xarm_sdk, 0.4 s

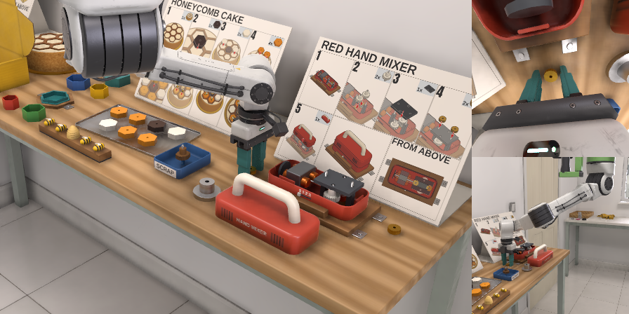R 813 152 14, 0 0 -100, -100 -2 0, 38. Base. Camera -162 -635 722, 67 57 -48, 66 -75 3
arm.set_servo_cartesian([812.6, 151.6, 13.7, -180.0, -0.2, -88.9])
arm.set_gripper_position(346)
base.move(0.0, 0.0, 0.0)

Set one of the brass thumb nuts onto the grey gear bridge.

arm.set_servo_cartesian([812.8, 151.7, 13.5, -180.0, -0.2, -88.9])
arm.set_gripper_position(2)
